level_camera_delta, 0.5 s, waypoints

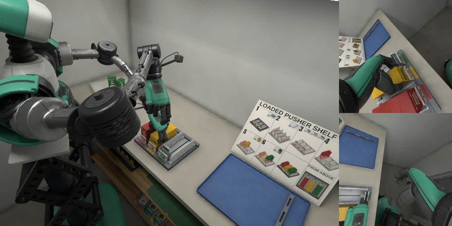R -5 438 573, -2 99 16, 35 16 -92, 51, tips 15 14 124, 24 80 126, 6 80 125, -10 40 66, -22 39 60. L -24 676 701, -5 99 14, -70 -13 71, 45, tips 16 -17 124, 24 -77 125, 6 -77 125, -10 -43 56, -22 -42 51. Base. Camera 772, 4 60 80, 100 -6 0

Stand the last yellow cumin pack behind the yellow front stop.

R501500500500500500499t500500500i500501500m500501500r500500500l500500499 L501507502501500500485t502459486i498523495m500522493r500500500l501501500 B500500500
